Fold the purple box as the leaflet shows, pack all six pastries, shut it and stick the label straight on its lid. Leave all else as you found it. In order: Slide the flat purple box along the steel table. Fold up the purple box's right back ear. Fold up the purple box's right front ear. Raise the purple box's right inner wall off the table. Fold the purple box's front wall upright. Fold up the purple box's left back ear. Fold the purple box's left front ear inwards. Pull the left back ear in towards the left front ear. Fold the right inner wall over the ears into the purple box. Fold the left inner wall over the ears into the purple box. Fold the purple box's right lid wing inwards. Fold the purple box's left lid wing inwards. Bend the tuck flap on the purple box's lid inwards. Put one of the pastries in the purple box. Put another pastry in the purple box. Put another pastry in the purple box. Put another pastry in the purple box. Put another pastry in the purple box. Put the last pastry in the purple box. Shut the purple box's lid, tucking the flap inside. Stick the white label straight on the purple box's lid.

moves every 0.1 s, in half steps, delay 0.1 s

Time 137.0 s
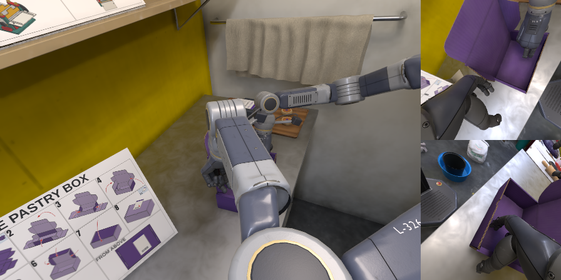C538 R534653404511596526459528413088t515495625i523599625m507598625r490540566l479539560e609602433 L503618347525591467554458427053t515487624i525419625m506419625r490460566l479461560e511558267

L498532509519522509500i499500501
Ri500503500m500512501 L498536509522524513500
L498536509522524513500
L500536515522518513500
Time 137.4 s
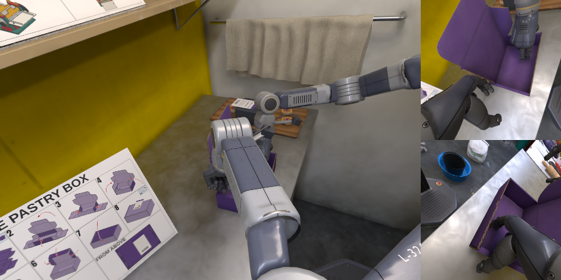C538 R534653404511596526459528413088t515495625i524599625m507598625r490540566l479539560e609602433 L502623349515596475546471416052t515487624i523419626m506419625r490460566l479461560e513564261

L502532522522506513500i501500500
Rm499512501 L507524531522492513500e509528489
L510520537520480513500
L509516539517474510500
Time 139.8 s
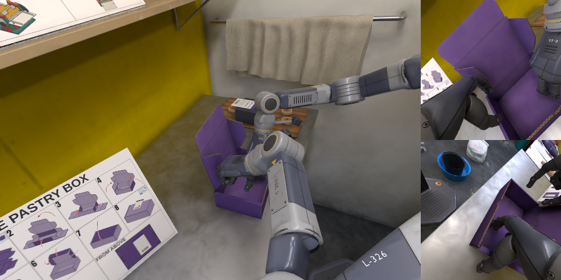C538 R533653404510596526459528413089t515495625i524600625m506599625r490540566l479539560e609602433 L506632364492599507581510442055t515487624i524419626m507413626r490460566l479461560e516587270

Ri500497500 L505486420497516497500t500507500i500493500m499497500
L502474433502520501500t500516500i500485500m500490500
Ri499497500 L507454459508520508500t500519500i500478499m500482499
L515436496515516517500t500517499i500481498m500483499e516480460
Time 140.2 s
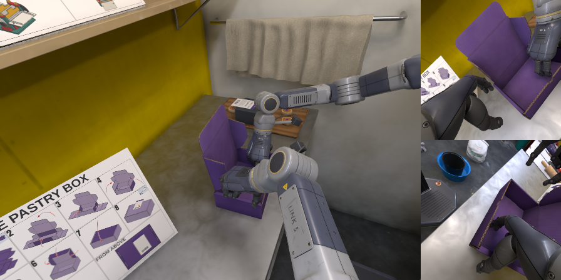C538 R533653404510596526459528413088t515495625i524598625m506598625r490540566l479539560e609602433 L508627349492599508573511432073t515497625i524409626m506407626r490460566l479461560e522583251

Rm501513501 L520424526520512521500t500512498e502488491
L517422541523508523500m500496500
L512426551523504523500
L505432563523498523500
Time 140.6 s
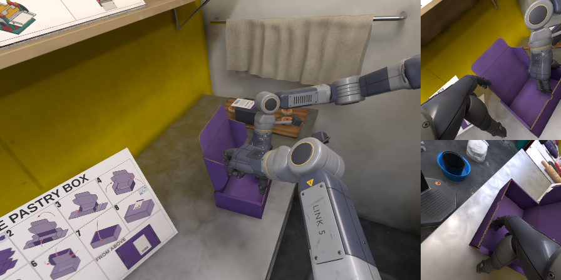C538 R533653404510596526459528413087t515495625i523597625m506598625r490540566l479539560e609602433 L511610355477594525563534430096t515511623i524394624m506394625r490460566l479461560e524581246

Rm501513501 L497438573525494522500
L492444577525490522500e471518583
L493450572522490521500e475512584
Ri500501501 L495460557517492518500
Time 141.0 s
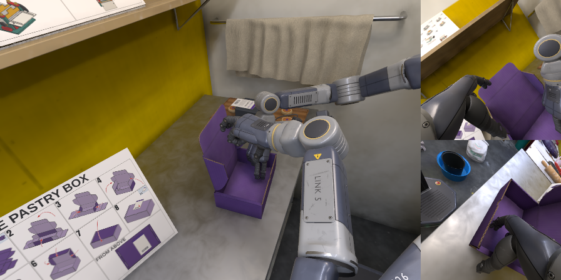C538 R533653404510596526459528413087t515495625i523597625m506598625r490540566l479539560e609602433 L510595371460583539559556441096t515512623i524394624m506394625r490460566l479461560e518586262

L498472540512496513500
Rm500513500 L499486519
Ri501501499m500513500
hold
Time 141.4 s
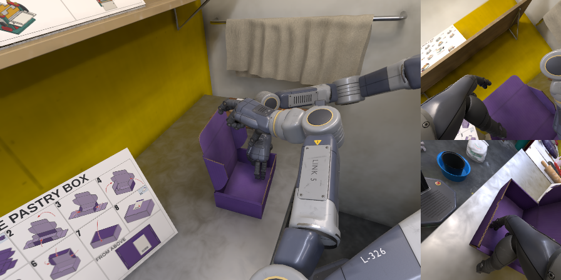C538 R533653404510596526459528413088t515495625i523598626m507599625r490540566l479539560e609602433 L510590378453577544556564447096t515512623i524394624m506394625r490460566l479461560e515588273

Ri501501499
hold
Rm500512501
Li499500500
Lr500501504l500501501
Li498500500m499500500r499501521l502504511
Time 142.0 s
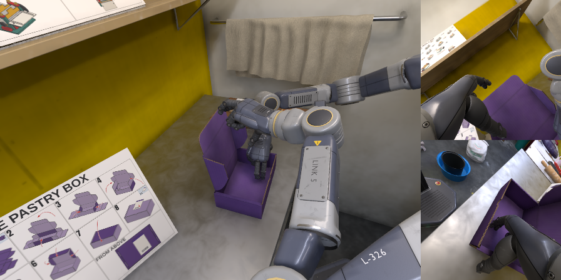C538 R533653404510596526459528413088t515495625i524598625m507599625r490540566l479539560e609602433 L509590378453577544556564447096t515512623i524394624m506394625r490460566l479461560e515588272

Ri501501500 Li498500500m498500500r496477549l499493535
Lr497448552l495462547
Lr498435533l491435531
Lr500458509l494447512
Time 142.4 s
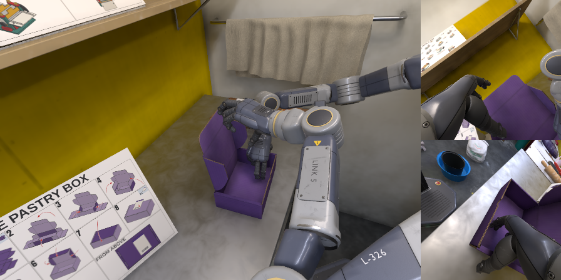C538 R533653404510596526459528413088t515495625i524598626m507599625r490540566l479539560e609602433 L509590378453577544556564447096t515512623i522394624m504394625r487429621l476444604e515588272

Ri501502499m499511501 Lr501481498l498470496
Lr500491498l500490496
L489508511r500493499l500493496
L467522532502500501500
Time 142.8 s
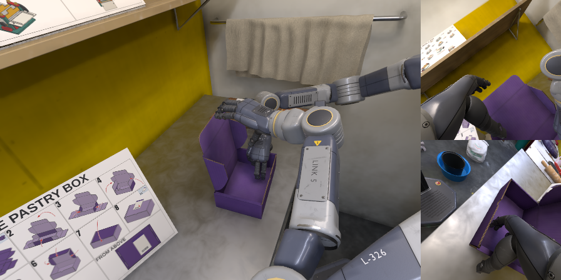C538 R533653404510596526459528413089t515495625i524599625m506599625r490540566l479539560e609602433 L509590378453577544556564447096t515512623i522394624m504394625r488396622l472400604e515588272

L451534547503502503500e502508514
L441542556503502503500e501508518
Ri500500501 L445544550503502503500e505516519
Ri499500501 L467546532502502501500e509522510
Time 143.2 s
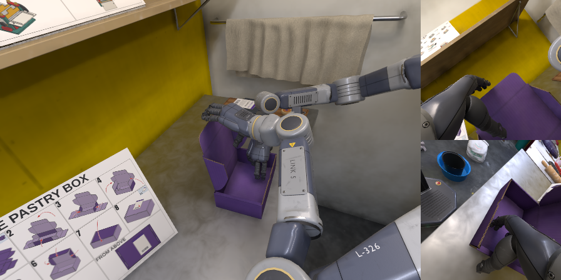C538 R533653404510596526459528413089t515495625i524600625m506599625r490540566l479539560e609602433 L500596387452575546554566448096t515512623i522394624m504394625r487393621l473398604e516589276

L482540517502502501500
Ri499499500 L478530512505500505500
L469528515508500506500i500503501
Rm501511502 L465528518508500506500
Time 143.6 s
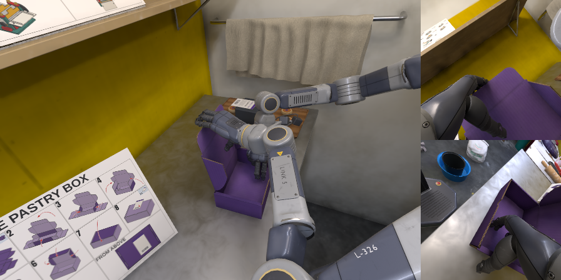C538 R533653404510596526459528413089t515495625i524599625m505599625r490540566l479539560e609602433 L492604393450571549551570450096t515512623i521389622m504394625r487393621l473398604e518594277

L466528520509500510500i499508503
Rm501511501 L472532518515500517500i499510504l500498499e529548507
Rm501512501 L487536512520500519500i500511504l499498499e544562502
L511538503520500521500i500513505l499498499e555568497
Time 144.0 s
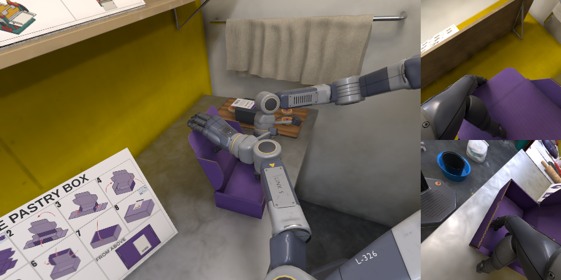C538 R533653404510596526459528413088t515495625i524599625m506598625r490540566l479539560e609602433 L485608396443560556543580458096t515513623i521386621m504394625r487393621l472396602e522602278

L530540496517502516500i500517506
L539538489507502504500i500520507
L542538486i500524509l499503502
L541532483496500495500i501526509r500502501l500506504
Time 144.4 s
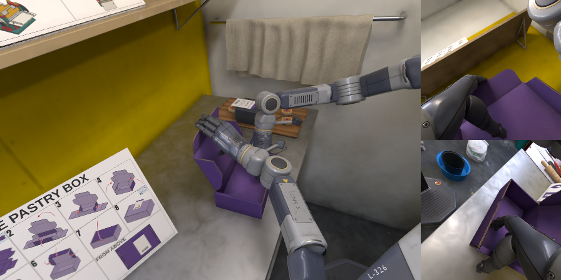C538 R533653404510596526458528413088t515495625i524598625m506599625r490540566l479539560e609602433 L492610394438549561535587466096t515512623i520385620m504393625r487392621l472392600e531612276

L538516479494498493500i501522506
Rm501512501 L541510476491498490500i500515504l500501500e513506480
L540508472488496487500i499509502e507500481
L541506474486494485500i499503501e505500488
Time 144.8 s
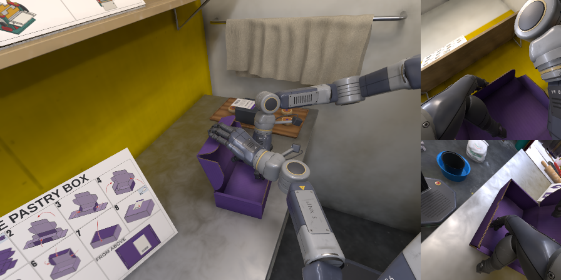C538 R533653404510596526458528413088t515495625i524598625m506599625r490540566l479539560e609602433 L501613389440555558539584462096t515512623i522404627m504394625r487393622l472397603e536616272

L539510477483492482500i499503500e502502499
L540518481479490477500i499502500e497504513
L536524486476488471500i498503500e498506530
L528530490475486470500i498503501e500506544
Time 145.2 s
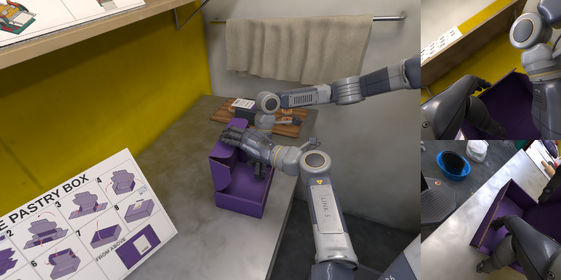C538 R533653404510596526458528413088t515495625i523598625m506599625r490540566l479539560e609602433 L511615384445569548552572455096t515512623i522398625m504394625r487393622l472399604e537616272

L523518492476486471500i498503501e492500548
L522490490476494471500e478486548
Rm502511501 L522460488478500471500i499503501m499509502e462472552
L523436487478504471500m499508502e453458563
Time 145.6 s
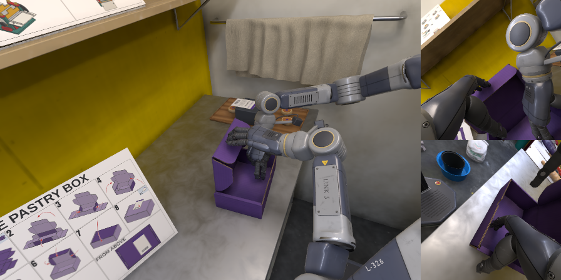C538 R533653404510596526458528413088t515495625i524598625m506599625r490540566l479539560e609602433 L517614381457585532568553449096t515512623i521397625m504391625r487393622l472399604e534616281

L525428487478504473500i499501500m500502500e454448568
L526432489483502478500m500499500e464448564
L519450493488502487500i500498499
L508476498i501494498
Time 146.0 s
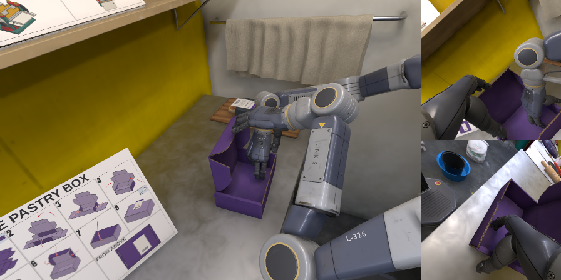C538 R533653404510596526459528413088t515495625i524598625m507599625r490540566l479539560e609602433 L522601379473594522574535442096t515512623i520401626m504395625r487393622l472399604e525606294

Rm500511501
Li501493498
hold
L500500500499500498500
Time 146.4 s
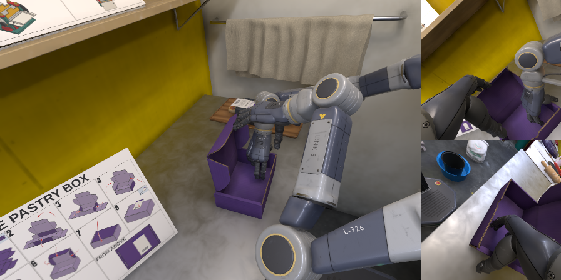C538 R533653404510596526459528413088t515495625i524598625m507599625r490540566l479539560e609602433 L524598378475595519574532441096t515512623i521397625m504394625r487393622l472399604e524603297

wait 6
Ri501501500
hold
hold
hold
hold
Rm500511500
hold
Rm499510500
hold
Ri501500499
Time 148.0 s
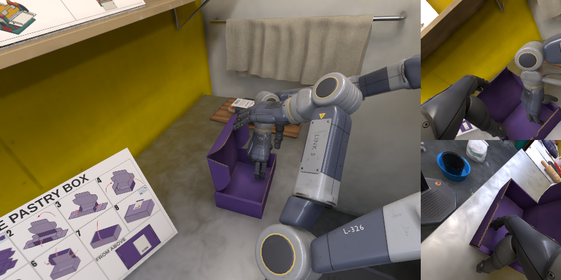C538 R533653404510596526458528413089t515495625i524599625m507600625r490540566l479539560e609602433 L524598378476595519574531441096t515512623i521394624m504394625r487393622l472398604e524603297

Rm499509501
hold
hold
hold
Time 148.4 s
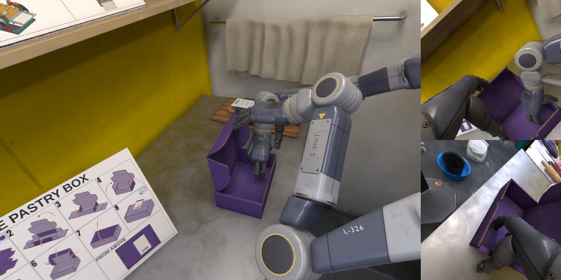C538 R533653404510596526459528413088t515495625i524599624m506599624r490540566l479539560e609602433 L524598378476595519574531441096t515512623i521394624m504394625r487393622l472398604e524603297

Ri501499501
hold
Rm500510502
hold
hold
Ll500498499
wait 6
R509508504t500496499i501504500m499514501 L491506474495504495500
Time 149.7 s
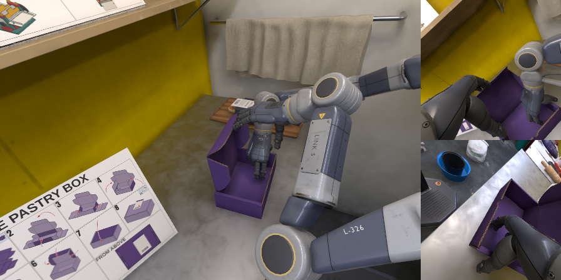C538 R533653404510596526459528413088t515495625i524598625m506599625r490540566l479539560e609602433 L524598378476595519574531441096t515512623i521394624m504394625r487393622l472396602e524603297

R509486504m499515501 L483512445489510489500
R506466500i500503500 L479514423483516482500
R503444497m501507499e481468514 L478514411480518481500
R505420505t500499500i499500500m501493499e484458519 L480516406483518482500e514512422
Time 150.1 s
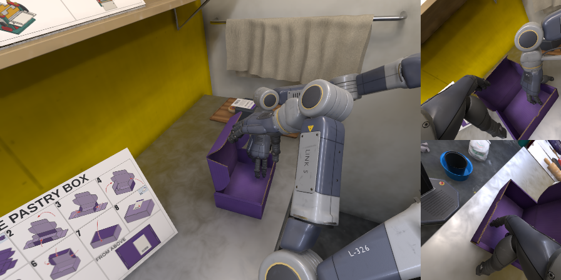C538 R534648405514595529460532414096t515492624i525602625m505613626r490540566l479539560e608601434 L520601365487599511571517432096t515512623i521394624m504394625r487393622l472396602e525606288

R511410516502504499500m501490499e493460521 L478520406485514483500e523514423
R517428531497516503500m500491499e518478520 L477522409488508487500e534522428
R524454543491526507500m500496500e542498517 L476526411492504492500e546528433
R528472550488532509500e556512514 L476530411495500495500e559534436
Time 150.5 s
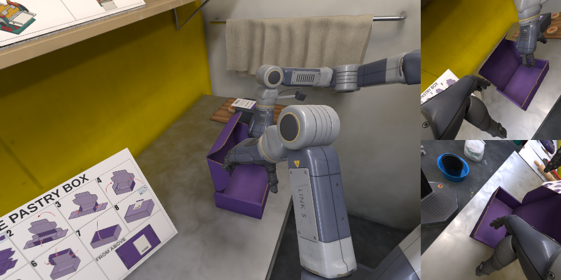C538 R537631409515595527453531417096t515491624i524602625m506603625r490540566l479539560e609593439 L515605344499600502566502425096t515512623i521394624m504394625r487393622l472396602e530609271

R528482548488534509500e558516509 L477532415498496499500e568536444
R527486546490534509500 L480526429498494501500
R527486546489532507500t500507501i500495500m500496500 L485518446
R528490548491534507500t500514501i500488500m500488500 L492510471
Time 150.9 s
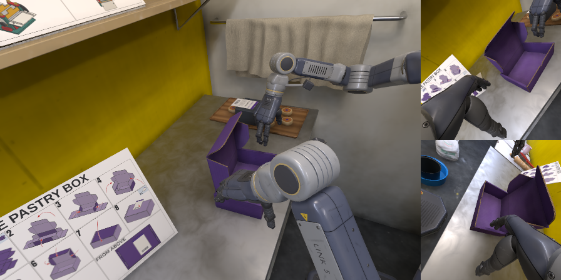C538 R543627420513598515431520430096t515491624i524602625m506603625r490540566l479539560e622597441 L510611327500600500568500426096t515512623i521394624m504394625r487393622l472396602e544617259

R530494550494534508500i500488500 L497504490
R530496550496534507500t500501500i500501500m501500500
R530498550497534505500t500508500i500497500m500496500r500500499l500500499
R532500547499536504500t500501500r500501500
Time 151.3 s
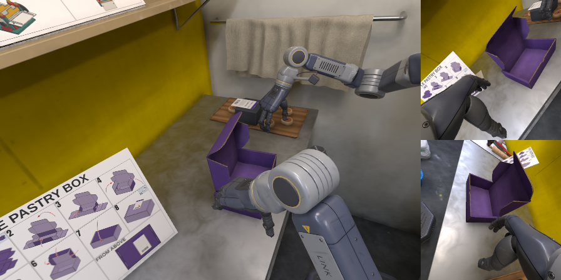C538 R549625431510599507414512450077t515502625i524594626m507594626r490540566l479539560e633601439 L509612325500600500568500426096t515512623i521394624m504394625r487393622l472396602e547618258

R532502547499536504500t500509500r500500499e543512490
R530502548501534504500t501518499i499491500m500490499r500500497l501500497
R530504550501534504500t500502500i500498500m500498500r500499500l501500500
R530504550499536504500t500494499i500501500m500501500r500500501
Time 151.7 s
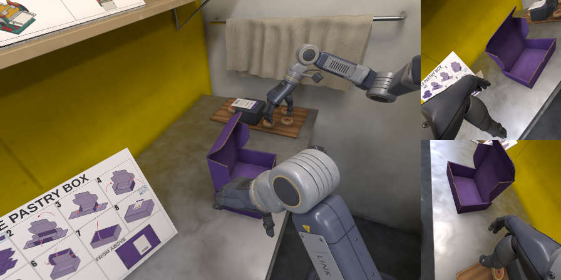C538 R555626442508600504404509475055t516515625i523585626m506586625r490540564l479539558e643605437 L509612325500600500568500426096t515512623i521394624m504394625r487393622l472396602e546618258

R532502547501536504500l500500502
R532502547501536504500
R532504547501536504500
R530504548501534504500e525508485
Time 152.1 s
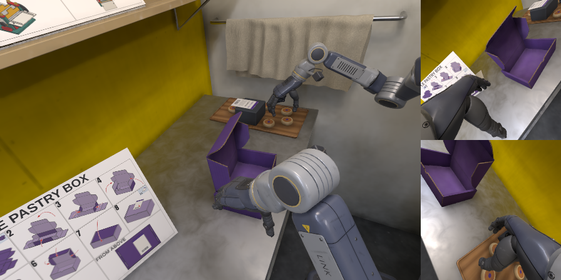C538 R562627453506600501400506503068t515506624i524588626m506589625r490540566l479539559e650608432 L509612325500600500568500426096t515512623i521394624m504394625r487393622l472396602e546618258

R530502548501534504500e523506485
R532502547501536504500e519508485
R532502547499536504500
R532504547499534504500
